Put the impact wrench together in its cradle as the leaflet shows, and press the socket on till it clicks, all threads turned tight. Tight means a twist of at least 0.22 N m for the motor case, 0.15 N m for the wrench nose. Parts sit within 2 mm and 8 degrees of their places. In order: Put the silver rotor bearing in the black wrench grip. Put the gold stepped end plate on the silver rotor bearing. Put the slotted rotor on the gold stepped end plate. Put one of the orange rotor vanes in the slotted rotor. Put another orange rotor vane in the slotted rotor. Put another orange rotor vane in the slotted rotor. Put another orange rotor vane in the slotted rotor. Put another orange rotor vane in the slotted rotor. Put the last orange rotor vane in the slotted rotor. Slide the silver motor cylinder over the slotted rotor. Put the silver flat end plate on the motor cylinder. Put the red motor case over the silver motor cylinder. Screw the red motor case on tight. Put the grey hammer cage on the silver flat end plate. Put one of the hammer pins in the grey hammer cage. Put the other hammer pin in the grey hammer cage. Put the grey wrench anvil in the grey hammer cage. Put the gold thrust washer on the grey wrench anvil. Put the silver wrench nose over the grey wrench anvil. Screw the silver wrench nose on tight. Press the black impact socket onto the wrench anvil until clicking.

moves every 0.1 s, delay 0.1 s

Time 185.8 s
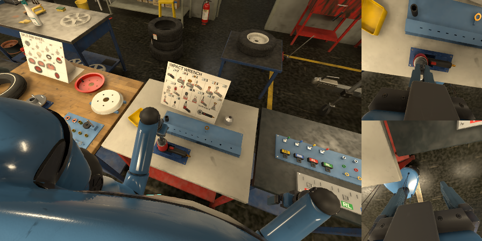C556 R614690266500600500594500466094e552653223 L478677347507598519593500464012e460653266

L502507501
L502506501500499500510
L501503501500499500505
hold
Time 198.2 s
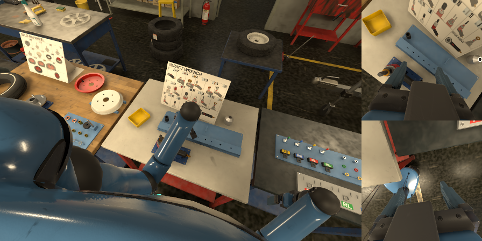C556 R614690266500600500594500466094e552653223 L512663363494590544599501511076e474650283

L556494525501511499500
L556494525501511499500
L556494525501511500500
L557494525501511500500
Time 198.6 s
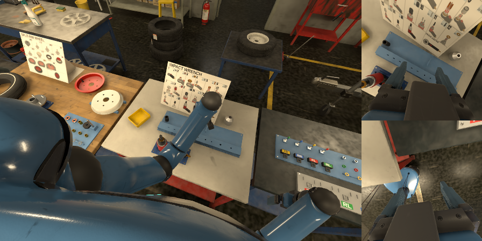C556 R614690266500600500594500466094e552653223 L536660374501589545600501496076e488643296

L557495524501511499500
L556495524501511499500
L556495525501510499500
L555495525501510499500
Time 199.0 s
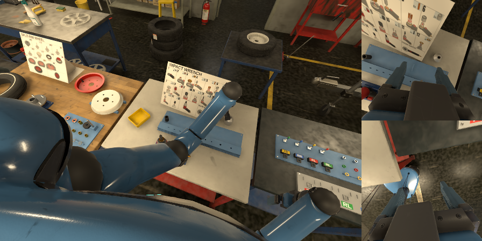C556 R614690266500600500594500466094e552653223 L560657384509589546598501480076e502632306

L549495523501510499500
L542496519501508499500
L531497514500506499500
L521498510500504499500
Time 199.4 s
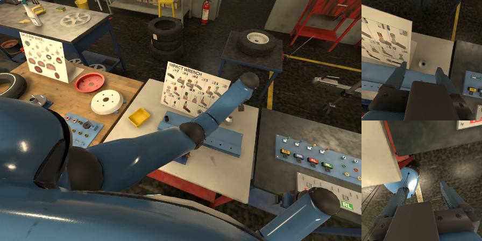C556 R614690266500600500594500466094e552653223 L581654393515588545594501467076e515614315

L511500506
hold
hold
hold
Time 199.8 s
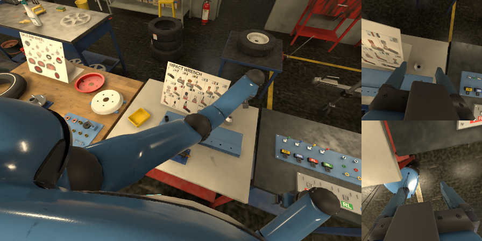C556 R614690266500600500594500466094e552653223 L586653396517588544593500463076e518608317

hold
L503503502
L504504503
hold
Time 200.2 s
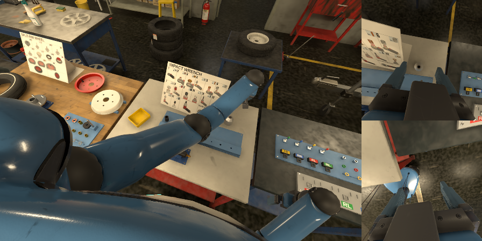C556 R614690266500600500594500466094e552653223 L586653396518588544593500463076e519608318

hold
L502502502
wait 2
R502504500e496502497 L503505501e495511499
R502509500e496508497 L503510501e495516499
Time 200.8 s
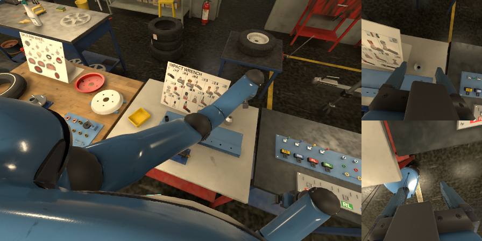C556 R614690266500600500594500466094e552653223 L586653396518588544593500463076e519608318

R501515501e496513496 L502516502e495522499
R501520501e496517496 L502520502e495526499
R501525501e495519496 L503525502e495528499
R502527501e495520496 L503528502e495528499
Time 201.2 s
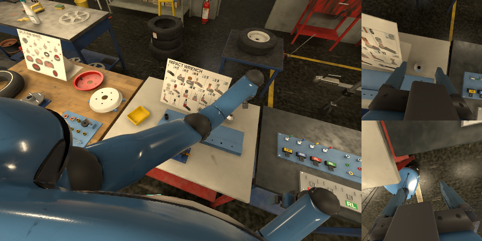C556 R614690266500600500594500466094e552651223 L586654396518588544593500463076e518607318

R502526500e495520496 L503526502e495528499
R501523500e495520496 L502523502e495529499
R501521501e496520496 L502521501e495528499
R501521501e496519497 L502522501e495527499
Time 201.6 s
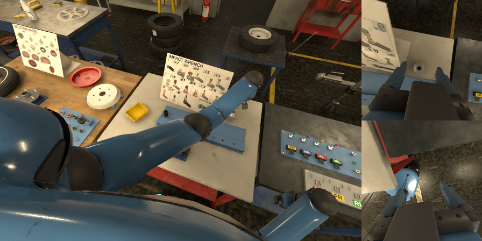C556 R614691266500600500594500466094e552653223 L586655396518588544593500463076e518608318

R501521500e496519497 L503521502e496526499
R501521500e496520497 L503521502e496527499
R502521501e496520497 L503522502e495528499
R502522501e496520497 L502523501e495528499
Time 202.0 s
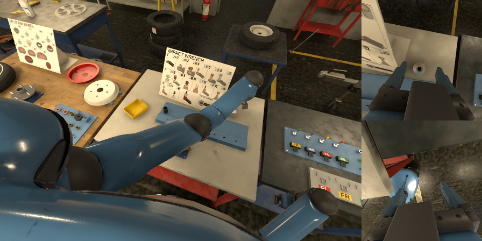C556 R614691266500600500594500466094e552651223 L586655396518588544593500463076e518607318

R501523500e496519497 L502523501e495527499
R501521500e496519497 L502522502e496527499
R501520501e497520497 L503520502e496526499
R501522501e496520497 L503521502e496527499
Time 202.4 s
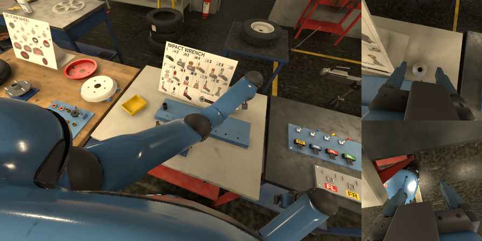C556 R614691266500600500594500466094e552651223 L586655396518588544593500463076e518607318

R501522500e496520497 L502523501e496528499
R501519500e497520497 L502520501e495528499
R501514501e498518498 L502514501e496525499
R502508501e498510498 L502509502e496517499
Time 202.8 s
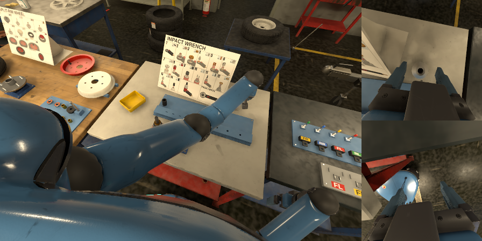C556 R614690265500600500594500466094e551651223 L586654396518588544593500463076e518607317

L502504502
R501502500
hold
hold
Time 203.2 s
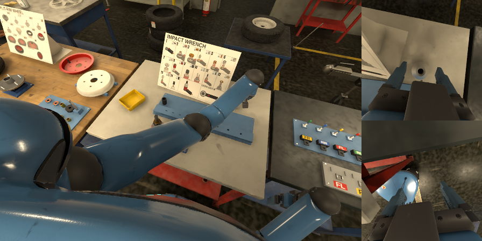C556 R614689266500600500594500466094e552653223 L586653396518588544593500463076e518608318

hold
L502513500
L502524499
L502532500500501500500
L503534501
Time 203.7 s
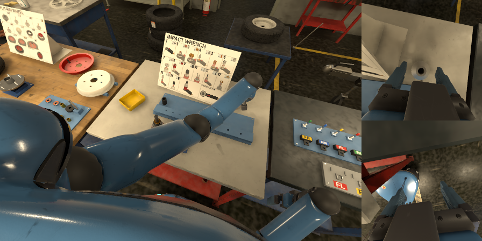C556 R614689266500600500594500466094e552653223 L586658396517588544593500463076e518609317

L502530501
L503521502
L503511502
L502505502
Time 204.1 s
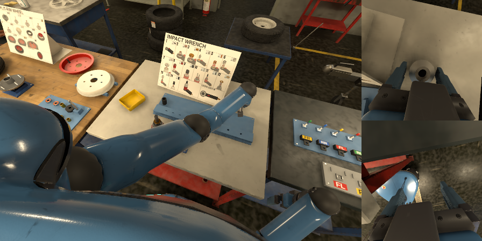C556 R614689266500600500594500466094e552653223 L586670395518588544593500463076e518609317

hold
hold
L503502502500500500460
L503502502500500500460
L503502501500500500460
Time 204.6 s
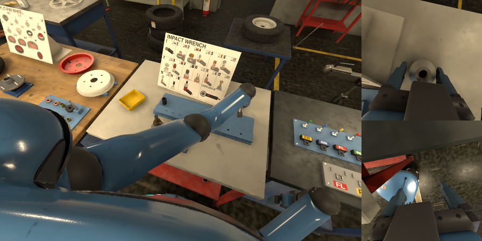C556 R614689266500600500594500466094e552653223 L586670396518588544593500463076e518609317

hold
L503503502500500501460
L502503502500500501490
L502503502500500500490
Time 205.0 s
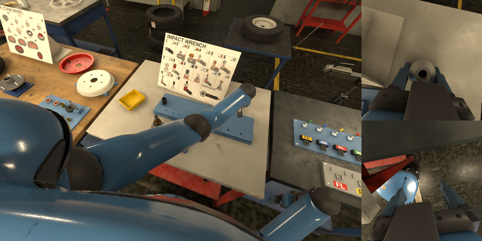C556 R614689266500600500594500466094e552653223 L586670396518588545593500462059e518608318

L502503502500500500490
hold
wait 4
R501500501 L503501502
R501496501e497494497 L503497502e496502498
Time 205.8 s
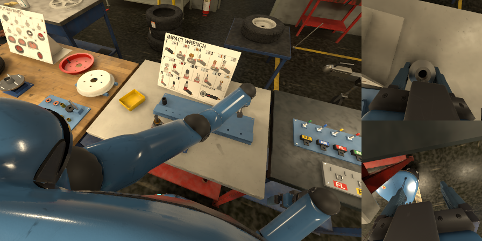C556 R614689266500600500594500466094e552653223 L586670396518588545593500462059e518609317

R502490500e496487497 L503491502e496495499
R501485500e496481497 L503484502e496489499
R501481500e497480497 L503479501e495488498
R501476500e498480498 L503475501e495489498
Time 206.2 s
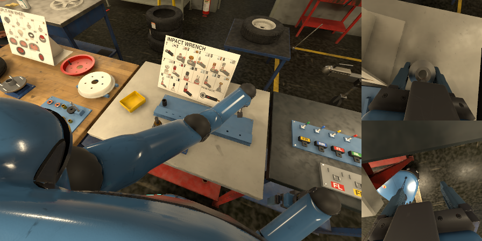C556 R614689265500600500594500466094e552653223 L586670395518588545593500462059e518609317

R501478500e498480498 L502479501e495489498
R501482501e497480497 L502482502e495488499
R501482501e496480497 L503483502e495487499
R502483501e496480497 L503483502e495487499
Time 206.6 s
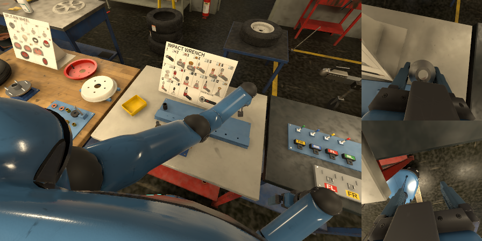C556 R614688266500600500594500466094e552653223 L586669395518588545593500462059e518609317

R502482500e496479497 L503482502e495487499
R501481500e496479497 L503481502e495487499
R501482500e496479497 L503482502e495488499
R501483501e496480497 L502483502e495488498
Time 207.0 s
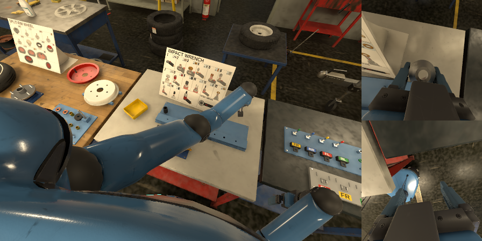C556 R614688266500600500594500466094e552653223 L586669396518588545593500462059e518609317

R501482501e496480497 L502483502e495488498
R502482500e496480497 L503483502e495488498
R502483500e496480497 L503483502e495488498
R501483501e496480496 L503482502e495488498
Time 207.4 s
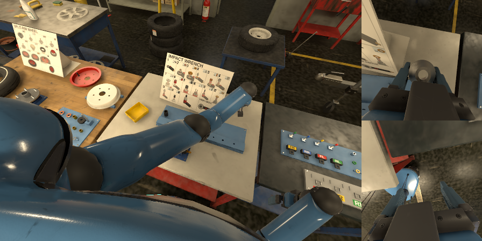C556 R614688265500600500594500466094e553653223 L586669396518588545593500462059e518609317

R501482501e496480496 L503482501e495489498
R501482500e496480496 L503483502e495489498
R502484500e495480496 L503485502e495489498
R502488500e494480496 L503488502e495488499
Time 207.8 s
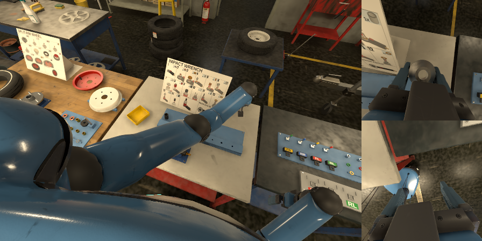C556 R614688266500600500594500466094e553652223 L586669396518588545593500462059e518607317

R501494501e494485495 L503494502e495493499
hold
L503502502
hold
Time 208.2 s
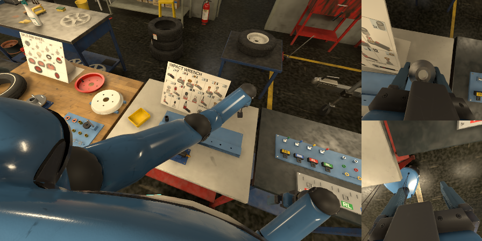C556 R614690266500600500594500466094e552653223 L586671396518588545593500462059e519608318

R502500500
hold
L500501501
L494501498
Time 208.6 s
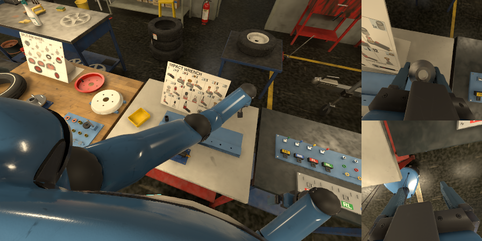C556 R614689265500600500594500466094e552653223 L586671395518588545593500462059e519608317

L485501494
R501501501 L474501489
L463501484
L454501480
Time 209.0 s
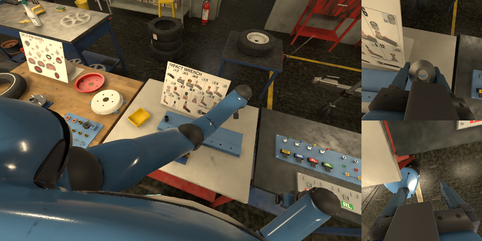C556 R614689265500600500594500466094e552653223 L579670392518588545593500462059e511621312

L449501477
L447501476
L447501477
L448501477
